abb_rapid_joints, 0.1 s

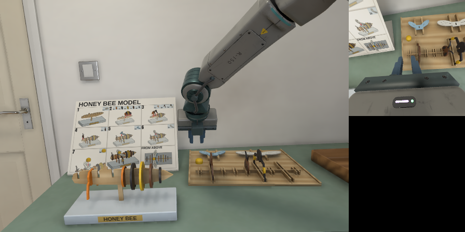R joints 2 42 34 91 106 -37 79, 716 195 151, 61 -4 -79, -7 -100 0, 22. Torso joints 486. Base. Camera 45 264 355, 98 0 -18, -1 -100 -4
MoveAbsJ [1.6,42.0,34.4,90.9,106.2,-36.8,79.4], vmax, fine, tool0;
g_MoveTo 21.9;
Set_torso [486.2];
Set_base [0.0,0.0,0.0];

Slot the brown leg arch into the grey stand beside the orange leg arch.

MoveAbsJ [5.0,43.7,33.3,89.9,105.8,-34.1,77.0], vmax, fine, tool0;
Set_base [0.1,0.0,0.0];
